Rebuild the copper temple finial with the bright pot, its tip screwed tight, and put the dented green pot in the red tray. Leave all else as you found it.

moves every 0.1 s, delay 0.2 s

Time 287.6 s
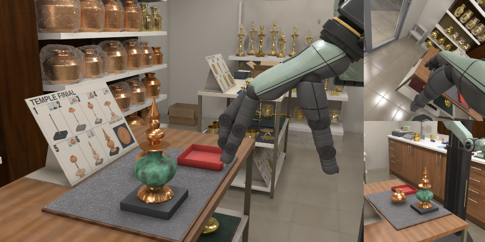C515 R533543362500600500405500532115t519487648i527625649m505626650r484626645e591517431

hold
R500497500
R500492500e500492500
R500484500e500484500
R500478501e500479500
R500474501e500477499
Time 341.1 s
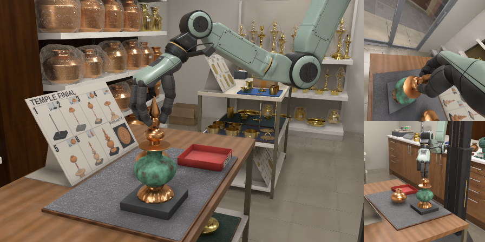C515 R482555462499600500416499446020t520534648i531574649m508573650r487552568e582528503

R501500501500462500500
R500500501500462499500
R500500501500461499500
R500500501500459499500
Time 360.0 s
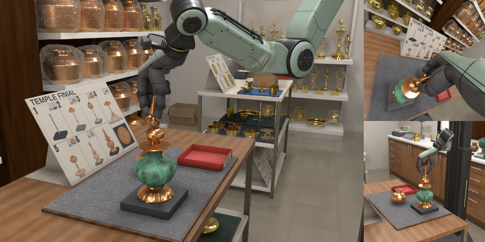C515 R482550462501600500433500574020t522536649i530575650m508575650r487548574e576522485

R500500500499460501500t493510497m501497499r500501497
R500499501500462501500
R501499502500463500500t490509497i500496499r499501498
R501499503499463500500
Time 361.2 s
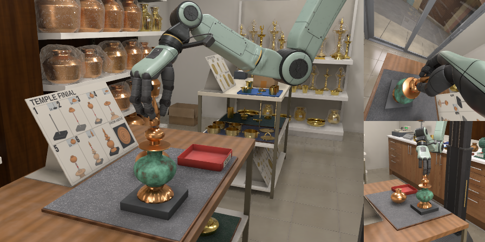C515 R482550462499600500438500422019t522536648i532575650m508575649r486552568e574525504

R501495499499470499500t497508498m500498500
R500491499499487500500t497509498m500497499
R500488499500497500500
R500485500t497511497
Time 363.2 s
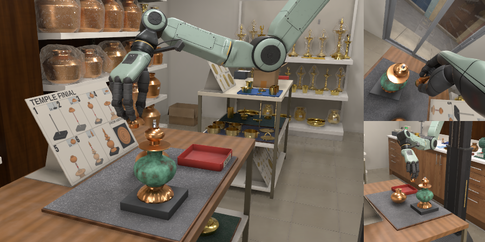C515 R465559478501600500442500419022t518535649i531576650m508576650r486552568e562518509

R487547513501514502500
R491549509501512501500
R493551506500511501500
R496549504500510502500
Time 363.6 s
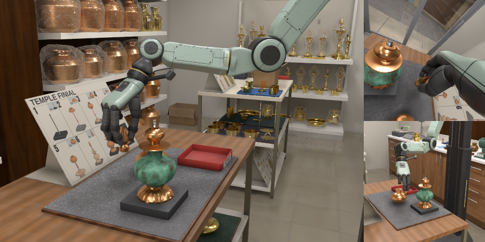C515 R458580484501600500425501434022t519535649i531576650m508576650r486552568e562518510

R498544502501508502500
R500535500
R501523500500501501500
R500511500
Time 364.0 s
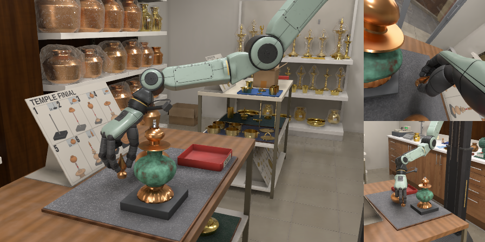C515 R456601486501600500417500444022t519535649i531576650m508576650r486552568e559515510

R500504500
hold
hold
Rt502511497
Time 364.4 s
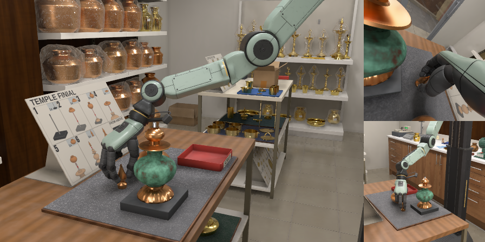C515 R456605486500600500417500444022t519535649i531576650m508576650r486552568e557514510

R500502500500501500500t501505499i499497499m500498499
R500501500500502500500t500501500i500501500m500501500
Rt500499500
R501499500500501500500i500501500m500501500
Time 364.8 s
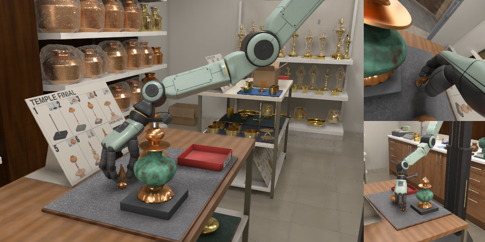C515 R456605486500600500416499445023t519534649i531576650m508576650r486552568e558515510

R501488500500501500500t500499500i500501500m500501500
R500474500t500499500i500502500m500502500
R500461500500501500500t500495500i500506500m500505500r500499501
R502456499t500493500i500508500m500508500r500498505
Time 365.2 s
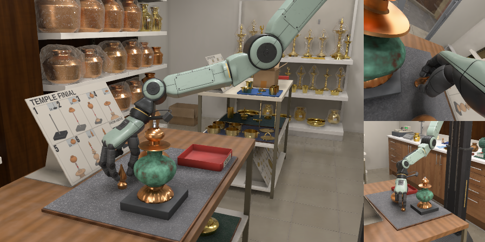C515 R456600486499600500416499446026t519533649i531578650m508578650r486552568e561517510

R503452497500502499500t500491500i500510500m500510500r500499506
R505449495500503499500t500490500i500510500m500510500r500499507
R510449490500504499500t500489500i500510500m500510500r500499506
R516451486500504499500t500489500i500510500m500510500r500498505
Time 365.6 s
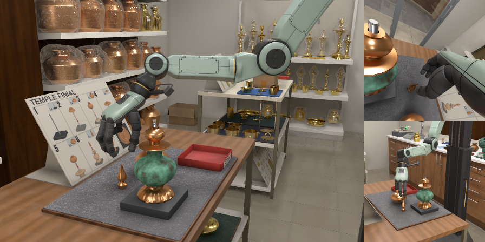C515 R457579485499600500414499449047t519523649i531589650m508589650r486550574e567521509

R522455481500505499500r500499503
R526460476500506499500m500504500
R531468471500507499500r500500501
R534474468500507499500
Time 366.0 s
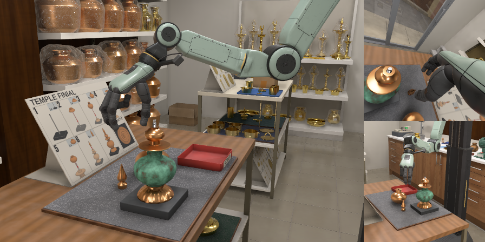C515 R466559477499600499410499457067t519513649i531599650m508599650r486548579e574525506

R533481469500506499500
R529488473500505499500
R519494482500503499500
R507498493
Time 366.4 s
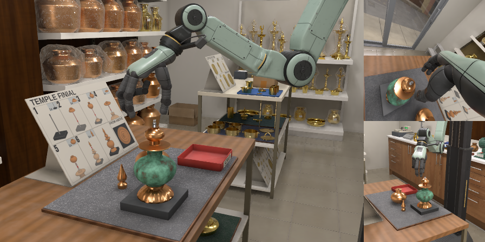C515 R481550464498600500406498466068t519512649i531599650m508599650r486548580e583528501

R501501499
hold
R500500500500500499500
R500507500501500499500
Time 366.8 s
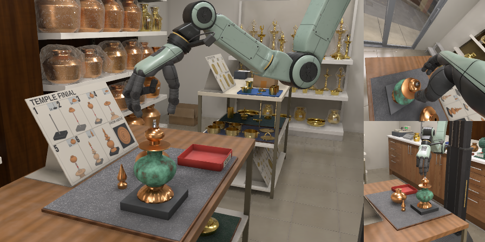C515 R482549462499600500406499467068t519512649i531599650m508599650r486548580e584529500

R500517500501500499500
R500525500
R500528500
R501524500500500500500
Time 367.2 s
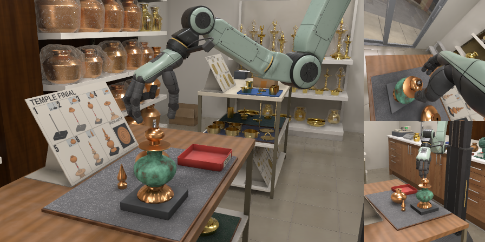C515 R482556462501600501406501467068t519512649i531599650m508599650r486548580e585529501

R501516500
R500509500
hold
hold
